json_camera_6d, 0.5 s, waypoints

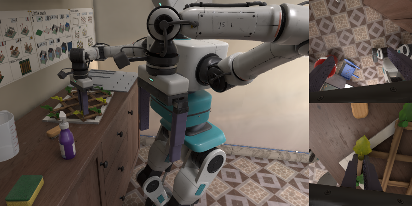R -328 37 1008, -4 91 42, -69 -33 65, 13. L 8 85 511, -4 91 42, -50 -38 78, 128. Base. Camera 529, 4 -91 -42
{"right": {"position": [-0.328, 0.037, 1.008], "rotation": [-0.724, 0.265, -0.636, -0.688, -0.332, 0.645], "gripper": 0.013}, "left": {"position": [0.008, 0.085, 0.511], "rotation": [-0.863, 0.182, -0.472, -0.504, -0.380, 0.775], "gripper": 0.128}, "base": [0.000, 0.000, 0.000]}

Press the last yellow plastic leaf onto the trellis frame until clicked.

{"right": {"position": [-0.328, 0.061, 1.019], "rotation": [-0.724, 0.263, -0.638, -0.689, -0.331, 0.645], "gripper": 0.000}, "left": {"position": [0.008, 0.085, 0.511], "rotation": [-0.863, 0.182, -0.472, -0.504, -0.380, 0.775], "gripper": 0.128}, "base": [0.000, 0.000, 0.000]}
